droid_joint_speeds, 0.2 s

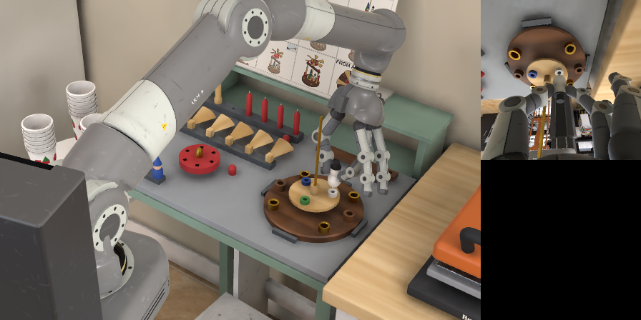R joints 13 64 -20 54 -21 107 50, 626 -245 131, -40 11 -91, -39 -92 6, 18, tips 0 -24 175, 30 96 176, 0 17 178, -30 96 176. Torso joints 791. Camera -658 -502 1095, 76 28 -59, 35 -94 2

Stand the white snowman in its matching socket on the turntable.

[-0.03, -0.02, -0.01, 0.11, 0.06, -0.15, 0.09, 0.98, 0.000, 0.000, 0.000, 0.000, 0.000, 0.000, 0.000, 0.000, 0.000, 0.000, 0.000, 0.000, 0.000]
